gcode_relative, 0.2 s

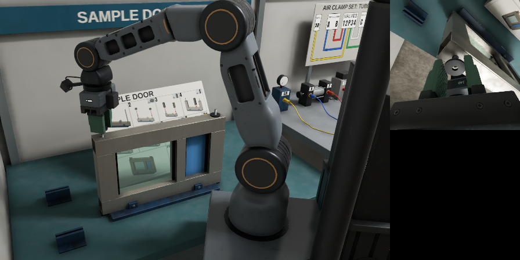R 478 -103 1047, 0 0 -100, -11 -99 0, 30. Base. Camera 151 709 1453, 9 -89 -44, -99 -11 3

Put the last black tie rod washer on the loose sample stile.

G91 G1 X0.0 Y-0.9 Z-4.7 A0.0 B0.0 C0.0 S15.5
